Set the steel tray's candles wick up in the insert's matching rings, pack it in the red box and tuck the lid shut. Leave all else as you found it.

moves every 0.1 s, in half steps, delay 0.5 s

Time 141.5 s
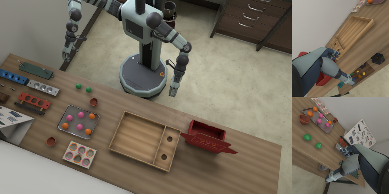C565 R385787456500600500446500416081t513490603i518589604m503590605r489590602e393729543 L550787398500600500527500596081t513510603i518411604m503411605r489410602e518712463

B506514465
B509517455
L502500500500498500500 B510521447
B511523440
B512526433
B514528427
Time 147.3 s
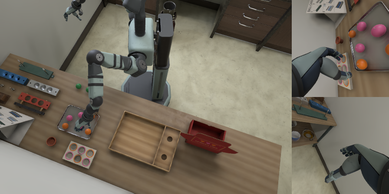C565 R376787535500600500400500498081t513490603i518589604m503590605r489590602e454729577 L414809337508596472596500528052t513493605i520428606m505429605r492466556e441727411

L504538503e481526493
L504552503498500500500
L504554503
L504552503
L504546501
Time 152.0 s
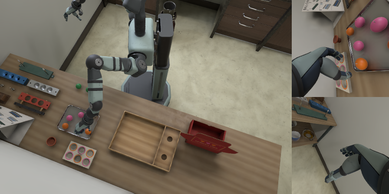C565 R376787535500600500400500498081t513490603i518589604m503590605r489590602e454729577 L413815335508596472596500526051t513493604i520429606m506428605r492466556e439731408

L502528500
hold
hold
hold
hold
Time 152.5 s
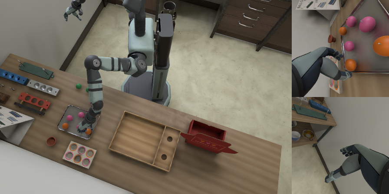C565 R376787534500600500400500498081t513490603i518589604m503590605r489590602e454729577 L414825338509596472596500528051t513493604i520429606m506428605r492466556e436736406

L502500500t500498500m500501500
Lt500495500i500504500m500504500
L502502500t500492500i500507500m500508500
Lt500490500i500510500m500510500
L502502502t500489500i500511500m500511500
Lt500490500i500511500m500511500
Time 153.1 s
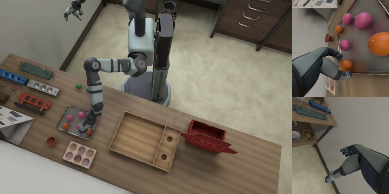C565 R376787535500600500400500498081t513490603i518589604m503590605r489590602e454729577 L414828338509596472596500528051t513493604i520429606m506428605r492466556e436737406

Lt500499499i500501499m500501499
L502494500t501493498i499502499m500501498r500500498
L502474500500498500500t502487497i499503498m500503497
L502448498t502488498r500500497
L501428496500500502500t502488498i499507499m499506499e515468520
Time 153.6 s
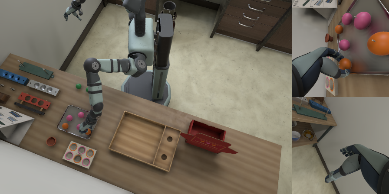C565 R376787535500600500400500498081t513490603i518589604m503590605r489590602e454729577 L414829338508596472596500528033t512484605i520438606m506438606r492466556e435737406

L498420486500502502500t501489498r500500498
L490434458500508500500r500500498
L481456429500512500500m500505499r500500498
L478480408500516500500
L475494402500518502500r500500498
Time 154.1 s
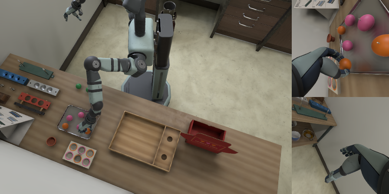C565 R376787534500600500400500498081t513490603i518589604m503590605r489590602e454729577 L414824338509596472596500529033t513483604i520438605m506438605r492466554e437734407

L475500402500518502500
L475498404500518500500
L477498414500516500500t500489498r500499498
L478498424498514502500e559574407
L484504441498510502500e556570429
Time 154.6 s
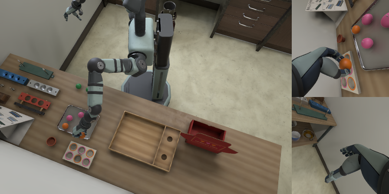C565 R376787535500600500400500498081t513490603i518589604m503590605r489590602e454729577 L410810325506596471598500521032t513483604i520438606m505439605r492466551e443731398

L491514462498506502500e537562451
L496514481r500499499
L499506496498502502500
hold
hold
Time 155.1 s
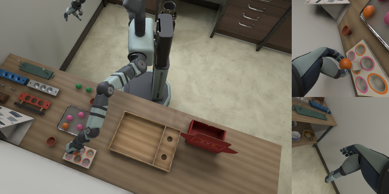C565 R376787534500600500400500498081t513490603i518589604m503590605r489590602e454729577 L404811301502596471600499506032t513483604i520438606m505439605r492465548e456747372

hold
L502498502
L502502502
L506522503
L510540503
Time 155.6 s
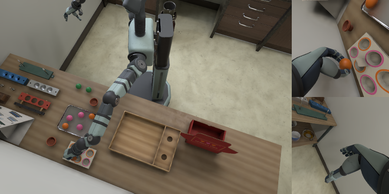C565 R376787534500600500400500498081t513490603i518589604m503590605r489590602e454730577 L402814295501596471600500503032t513483604i520438606m505439605r492464547e461756365

L508552503
L506554503
L504544503
L502528502
L501510504
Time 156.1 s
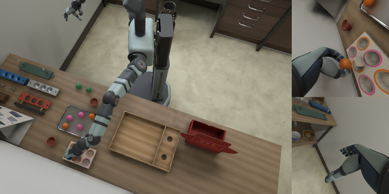C565 R376787534500600500400500498081t513490603i518589604m503590605r489590602e454730577 L403818295501596470600500503032t513483604i520438606m505439605r492464547e460757365

hold
hold
L502498502
hold
hold
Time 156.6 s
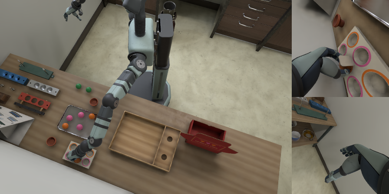C565 R376787534500600500400500498081t513490603i518589604m503590605r489590602e454730577 L403828295501596470600500503032t513483604i520438606m505439605r492464547e459762364

Lt500492499i499505499m500503499
L502498502t500498500i500501500m500501500
Lt500501500i500499500m500499500
L502492502
L504468503i500499500m500499500
L501442504t500501500i500499500m500499500
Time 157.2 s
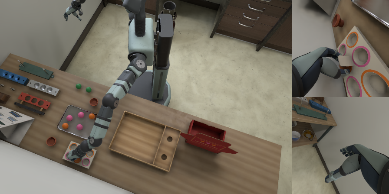C565 R376787534500600500400500498081t513490603i518589604m503590605r489590602e454730577 L403828295501595470600500503032t513483604i520438605m505439605r492464547e459762364

L500420514t500503500i500496500m500496500r500501502
L500416530500502500500t500507500i500493500m500492500r500502505
L498436560500506500500t500507500i500493500m500492500r500502507
L496466590500510500500r500501505
L496486606500510500500r500500504
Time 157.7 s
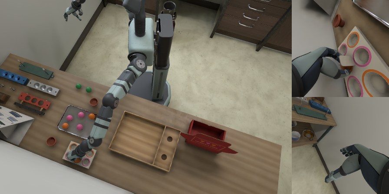C565 R376787534500600500400500498081t513490603i518589604m503590605r489590602e454730577 L403826295501596470600500503035t512485604i520437606m505438605r492464547e460761364

L495496610500510500500
L495502610500512498500
L495504610500512498500
L495504608502510498500
L496506602502510500500
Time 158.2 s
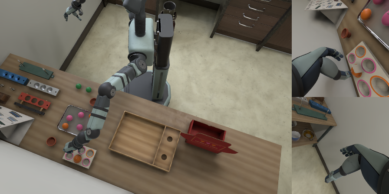C565 R376787534500600500400500498081t513490603i518589604m503590605r489590602e454730577 L402810306499596470600501499050t512492604i520429606m505429605r492466553e455743375

L498516574500508500500
L500526544
L500522518
hold
L502500500
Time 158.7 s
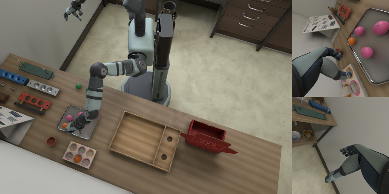C565 R376787534500600500400500498081t513490603i518589604m503590605r489590602e454729577 L400811335496595470599500489051t512493604i520429606m505429605r492466555e446730396

hold
L504500501
L502518498500502500500
L502538498
L502548498
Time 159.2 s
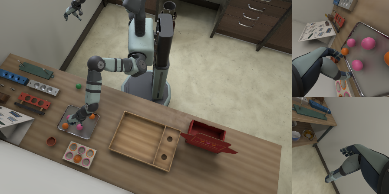C565 R376787534500600500400500498081t513490603i518589604m503590605r489590602e454729577 L399815346496595471599500486051t512493604i520429606m505429605r492466555e443729403

L504548499
L504542499
L502532500
L502518502
L502506502
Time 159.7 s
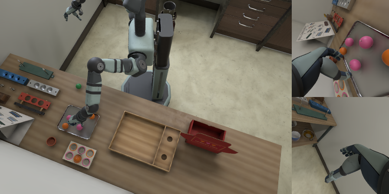C565 R376787535500600500400500498081t513490603i518589604m503590605r489590602e454729577 L400819346495595471599500485051t512493604i520429606m505429605r492466555e442731401

hold
hold
Lt500498500i500501500m500502500
L502500502t500494500i500504500m500505500
L502502502t500491500i500508500m500509500
